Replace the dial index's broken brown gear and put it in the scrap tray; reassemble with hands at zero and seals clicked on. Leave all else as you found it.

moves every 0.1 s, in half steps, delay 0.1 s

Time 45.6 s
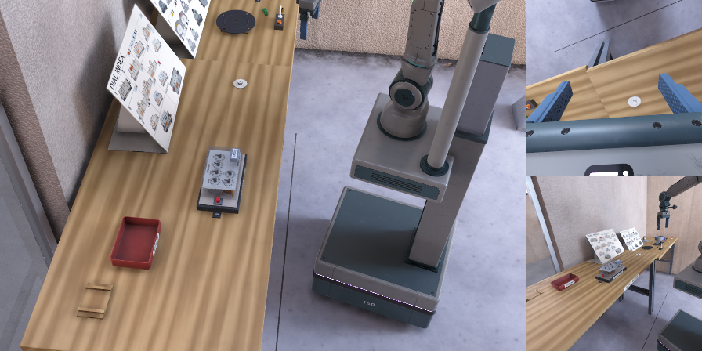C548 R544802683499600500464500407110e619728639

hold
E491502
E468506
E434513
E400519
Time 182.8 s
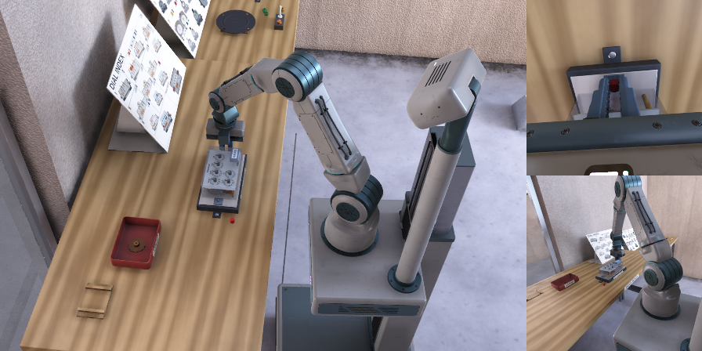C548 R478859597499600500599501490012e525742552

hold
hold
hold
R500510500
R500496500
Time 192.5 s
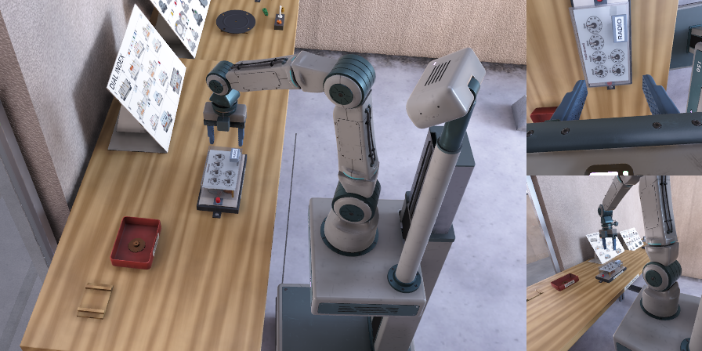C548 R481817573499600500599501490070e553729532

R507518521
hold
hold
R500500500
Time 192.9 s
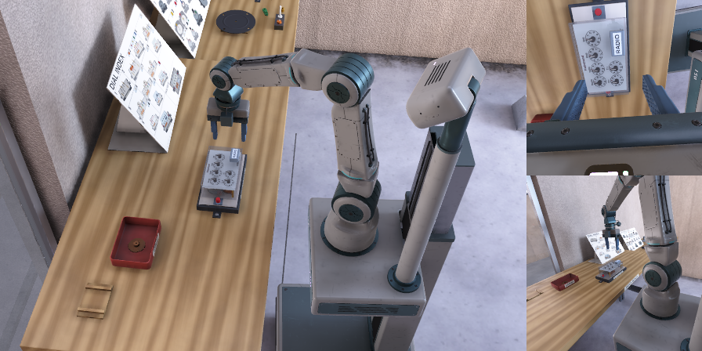C548 R482819576500600500599500490070e552729533

hold
hold
hold
hold
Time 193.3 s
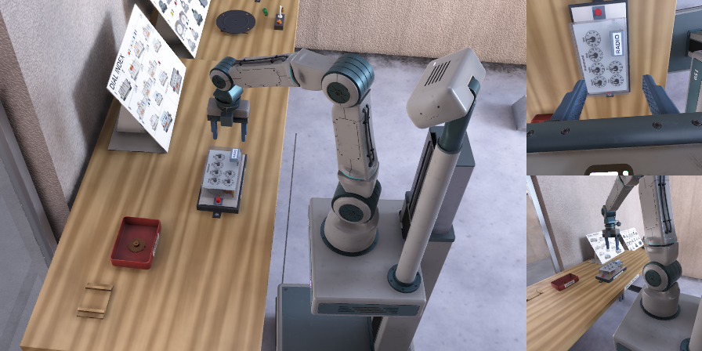C548 R482819576500600500599500490070e552729533

hold
hold
hold
hold
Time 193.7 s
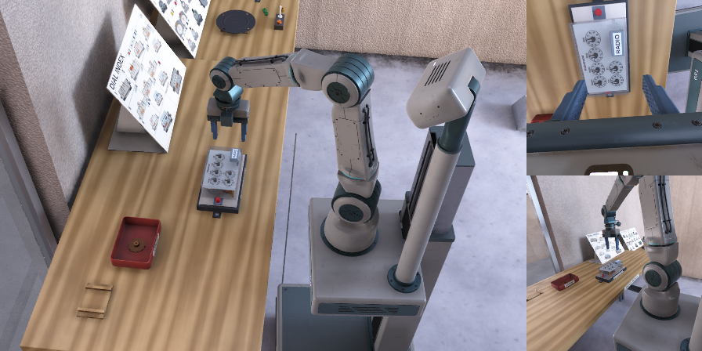C548 R482819576500600500599500490070e552729533

done
